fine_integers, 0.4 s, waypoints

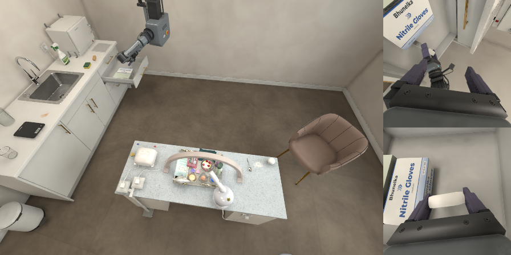R 556 12 719, 59 23 -78, 36 -93 0, 75. L 473 142 912, 64 -57 -51, 47 -22 85, 94. Base. Camera -994 1919 2246, 17 -55 -82, -96 -29 0
55624,1157,71931,-28036,-5226,-9937,7518,47284,14247,91181,18716,10151,4114,9361,0,0,0

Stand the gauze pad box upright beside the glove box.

55683,1347,76716,-26866,-3107,-9827,7320,47296,14232,91186,18716,10153,4114,9361,3,-28,-4
